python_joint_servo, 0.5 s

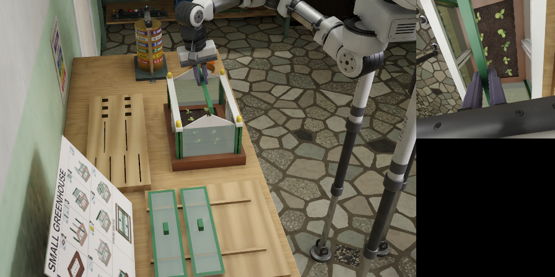R joints 64 105 -85 101 112 -100 -52, 693 -101 220, -16 0 -99, 99 1 -16, 11. Torso joints 638. Base. Camera 906 1211 1013, -14 -78 -61, -99 17 1
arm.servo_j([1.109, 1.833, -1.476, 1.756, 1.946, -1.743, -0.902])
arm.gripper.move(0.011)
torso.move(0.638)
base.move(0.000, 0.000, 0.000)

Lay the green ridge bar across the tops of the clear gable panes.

arm.servo_j([1.107, 1.828, -1.483, 1.758, 1.939, -1.742, -0.896])
arm.gripper.move(0.000)
